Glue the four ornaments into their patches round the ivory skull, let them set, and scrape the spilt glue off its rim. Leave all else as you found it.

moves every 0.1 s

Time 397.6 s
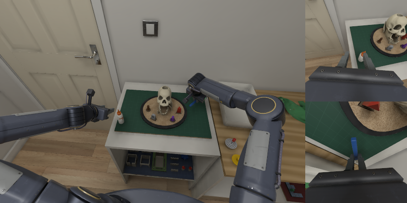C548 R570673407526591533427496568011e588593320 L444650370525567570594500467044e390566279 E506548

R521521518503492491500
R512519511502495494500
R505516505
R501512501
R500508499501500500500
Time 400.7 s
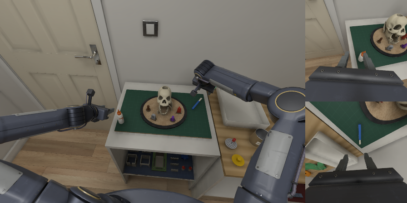C548 R573646400530587538422500563050e592576311 L444650371525567570594500467044e390566279 E506548

R500497498
hold
hold
hold
hold
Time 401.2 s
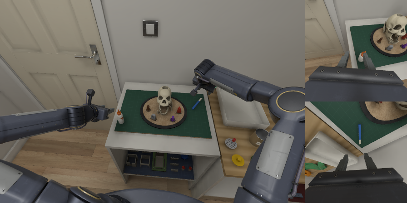C548 R573646400530588538422500563050e592576311 L444650371525567570594500467044e390566279 E506548

hold
hold
hold
hold
hold
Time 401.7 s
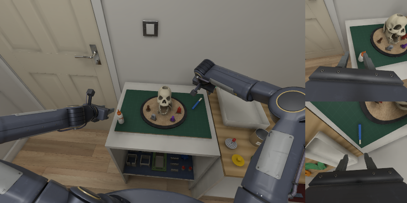C548 R573646400530588538422500563050e592576311 L444650371525567570594500467044e390566279 E506548

done
